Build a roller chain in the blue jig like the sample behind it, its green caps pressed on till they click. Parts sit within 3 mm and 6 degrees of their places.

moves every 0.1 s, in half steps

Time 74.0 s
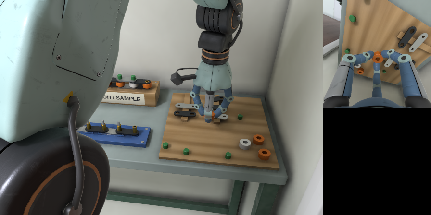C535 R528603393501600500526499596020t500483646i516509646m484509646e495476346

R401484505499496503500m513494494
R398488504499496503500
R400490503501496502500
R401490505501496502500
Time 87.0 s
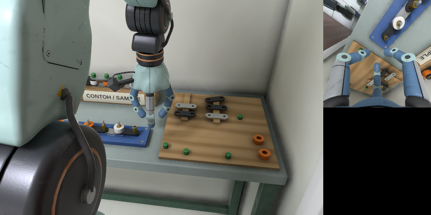C535 R497603390499600500501500600038t500473646i523513647m476514647e480470342

R604502488499480498500
R606502487499480498500
R609504488501480497500
R606506487501482497500
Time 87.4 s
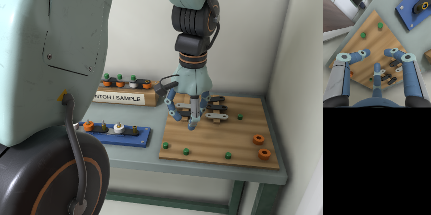C535 R520603387500600500486500599038t500473646i523514647m477514647e490472342

R606508487499482498500
R605510490499480498500
R604514488499480498500
R603516489501482497500
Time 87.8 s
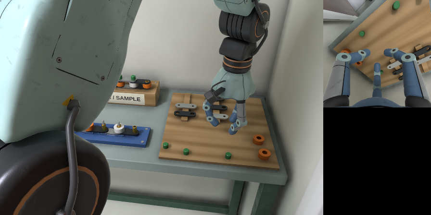C535 R543605384500600500472500596038t500473646i523514647m477514647e502478344

R594520489502484499500
R581526491500486500500
R551524494499490498500
R526520498
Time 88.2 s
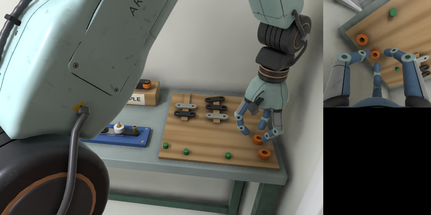C535 R561610382500600500462500592038t500473646i523514647m477514647e513485345

R506512499
R500504500
hold
hold
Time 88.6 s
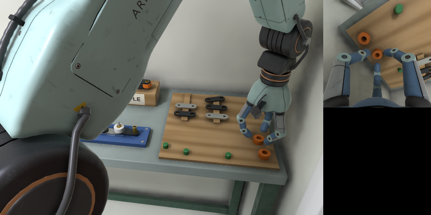C535 R562612382500600500461500592038t500473646i523514647m477514647e514486346

R500510500
R500520500t500504501i496497500m504497500
R501520502
R501512502t500504500i496497500m505497500
